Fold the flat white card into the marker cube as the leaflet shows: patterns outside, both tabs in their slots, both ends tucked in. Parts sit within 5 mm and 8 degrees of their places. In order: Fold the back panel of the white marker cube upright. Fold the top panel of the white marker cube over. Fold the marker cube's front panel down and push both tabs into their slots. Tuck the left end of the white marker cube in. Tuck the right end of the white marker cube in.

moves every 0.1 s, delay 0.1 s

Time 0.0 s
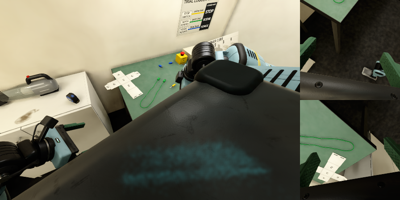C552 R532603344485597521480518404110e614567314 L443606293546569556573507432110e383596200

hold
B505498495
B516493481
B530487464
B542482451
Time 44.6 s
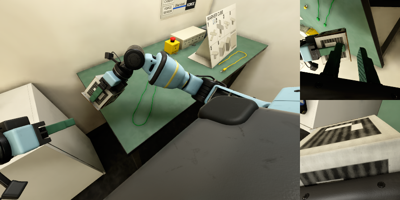C552 R447592330431569478523550584092e555585327 L437577290532562571410544501027e379516194

R507512517515477487500 L477492482e496504466
R507514516514477488500 L481493486e497507472
R507516515515477488500 L486495490e498508480
R507517514515477487500 L491497494
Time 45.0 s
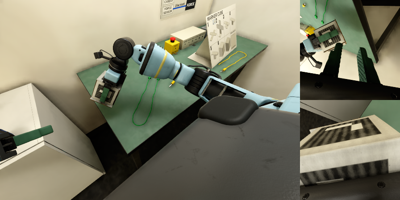C552 R450598337454585474498528596092e547576331 L427574283532562571410544501027e377517180

R506517512515477488500 L496498497
R506519511514477488500
R505520509515477488500
R505519508515477488500
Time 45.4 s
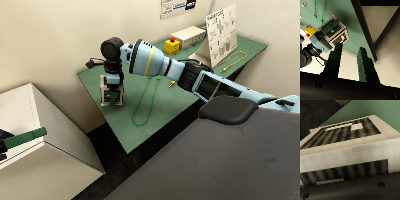C552 R453606342479596482467510594092e538570332 L426573282532562571410544501027e376519176

R504518506513479489500
R503515505511483491500
R502511503508488493500
R501506501505492496500
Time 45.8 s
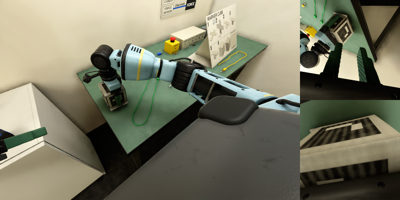C552 R455613345497600497442501582092e532568331 L426573282532562571410544501027e377519176

R500505500
R500505500501499500500
R500504500
hold
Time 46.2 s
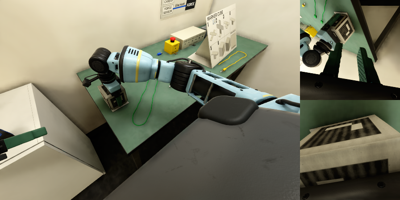C552 R454615345500600499438500579092e530568331 L426573282532562571410544502027e376519176

hold
R500500500500500500500
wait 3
R500500500500500500518
hold
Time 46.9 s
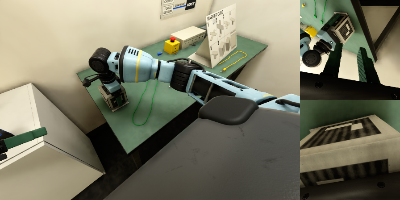C552 R455615345500600499438501578092e530568331 L426573282532562571410544502027e376519176

hold
hold
R500498500
R500494500501501500500
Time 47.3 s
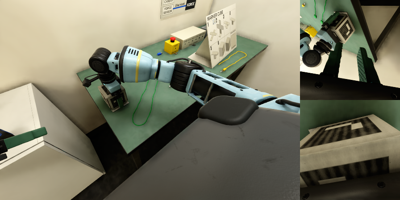C552 R455615345500600499438501578110e530568331 L426573282532562571410544502027e376519176

R500485500
R500471500
R500460500
R500455500e497475506
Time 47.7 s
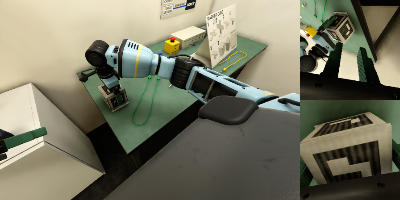C552 R455605345500600500439500579110e530565332 L426573282532562571410544502027e376519176

R502456500501500503500e506471509
R505457500503500509500e520478511
R511459498504500515500
R520464496504500518500
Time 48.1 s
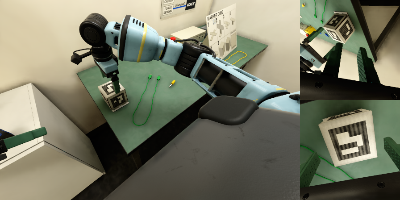C552 R456586344491599504439491579110e533554335 L426573282532562571410544502027e377518176

R526470496504500518500
R527477495504500516500
R524484495503500513500
R517490496502499508500
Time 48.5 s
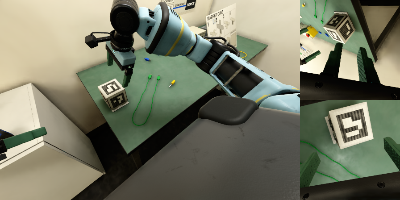C552 R467574342466593511444471577110e553555339 L426573282532562571410544502027e376518176

R509495498501499504500
R503498500500500502500
hold
R500501500
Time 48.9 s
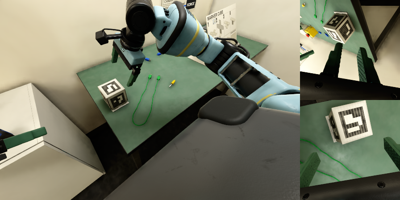C552 R471572341460591512446466577110e562556338 L426573282532562571410544502027e377518176

hold
hold
hold
hold
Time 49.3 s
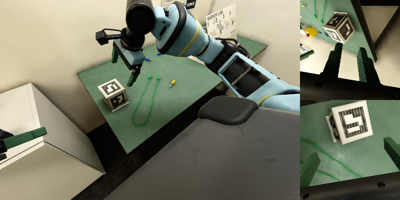C552 R471572341460591512446466577110e562556338 L426573282532562571410544502027e377518176

hold
hold
hold
hold
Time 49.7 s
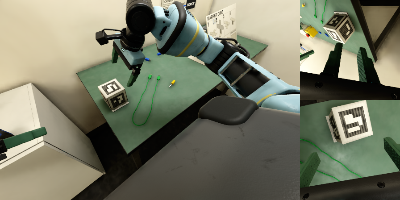C552 R471572341460591512446466577110e562556338 L426573282532562571410544502027e377518176

done
